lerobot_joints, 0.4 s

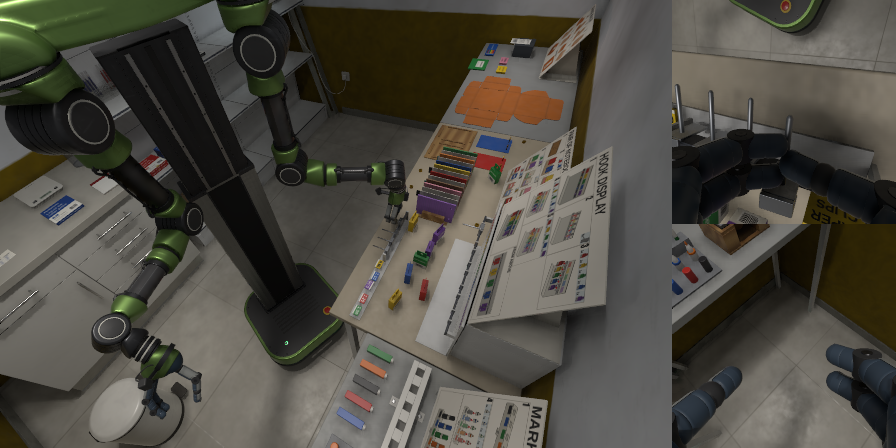R joints 46 -17 114 52 -85 50, 430 -399 195, 60 -22 -77, -34 -94 1, 64, tips 0 -41 145, 12 40 146, -12 40 146. L joints 50 -8 94 -17 -75 -114, 298 462 59, 16 -31 -94, -35 87 -35, 0, tips 0 6 127, 12 -6 130, -12 -7 130. Torso joints 811. Base. Camera 829 -101 996, -55 32 -77, 61 78 -12
{"right_j1.pos": 45.7, "right_j2.pos": -16.6, "right_j3.pos": 113.7, "right_j4.pos": 52.4, "right_j5.pos": -85.0, "right_j6.pos": 50.1, "right_grip.pos": 51, "right_thumb_x.pos": 0.0, "right_thumb_y.pos": -41.1, "right_thumb_z.pos": 145.2, "right_index_x.pos": 11.5, "right_index_y.pos": 40.0, "right_index_z.pos": 146.3, "right_middle_x.pos": -11.5, "right_middle_y.pos": 40.0, "right_middle_z.pos": 146.3, "left_j1.pos": 50.4, "left_j2.pos": -8.4, "left_j3.pos": 94.1, "left_j4.pos": -17.0, "left_j5.pos": -75.0, "left_j6.pos": -114.5, "left_grip.pos": 0, "left_thumb_x.pos": 0.0, "left_thumb_y.pos": 5.8, "left_thumb_z.pos": 127.5, "left_index_x.pos": 11.5, "left_index_y.pos": -6.2, "left_index_z.pos": 130.4, "left_middle_x.pos": -11.5, "left_middle_y.pos": -6.9, "left_middle_z.pos": 129.8, "t1.pos": 810.8, "forward.pos": 0.0, "left.pos": 0.0, "turn_left.pos": 0.0}

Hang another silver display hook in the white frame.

{"right_j1.pos": 45.7, "right_j2.pos": -16.5, "right_j3.pos": 113.6, "right_j4.pos": 52.4, "right_j5.pos": -85.0, "right_j6.pos": 50.1, "right_grip.pos": 51, "right_thumb_x.pos": 0.0, "right_thumb_y.pos": -41.4, "right_thumb_z.pos": 145.3, "right_index_x.pos": 11.5, "right_index_y.pos": 40.4, "right_index_z.pos": 146.3, "right_middle_x.pos": -11.5, "right_middle_y.pos": 40.4, "right_middle_z.pos": 146.3, "left_j1.pos": 45.3, "left_j2.pos": -4.7, "left_j3.pos": 102.7, "left_j4.pos": -17.3, "left_j5.pos": -88.3, "left_j6.pos": -113.2, "left_grip.pos": 0, "left_thumb_x.pos": 0.0, "left_thumb_y.pos": -1.2, "left_thumb_z.pos": 123.6, "left_index_x.pos": 11.5, "left_index_y.pos": 0.9, "left_index_z.pos": 126.5, "left_middle_x.pos": -11.5, "left_middle_y.pos": -0.8, "left_middle_z.pos": 127.1, "t1.pos": 810.9, "forward.pos": 0.0, "left.pos": 0.0, "turn_left.pos": 0.0}
